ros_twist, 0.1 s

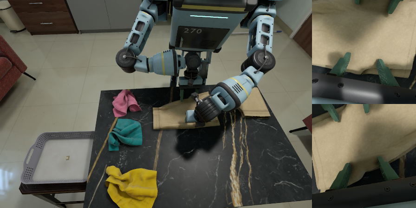R 409 -44 778, 38 6 -92, 14 -99 -1, 63. L 537 -20 776, -34 -4 -94, -16 99 1, 63. Base. Camera 956 -174 1471, -58 -5 -81, -10 100 1

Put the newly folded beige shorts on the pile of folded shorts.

right_twist: {linear: {x: 0.002, y: -0.003, z: -0.009}, angular: {x: 0.00, y: 0.00, z: 0.00}}
right_gripper: {position: 0.063}
left_twist: {linear: {x: -0.004, y: 0.001, z: -0.014}, angular: {x: 0.00, y: 0.00, z: 0.00}}
left_gripper: {position: 0.063}
cmd_vel: {linear: {x: 0.000, y: 0.000}, angular: {z: 0.00}}
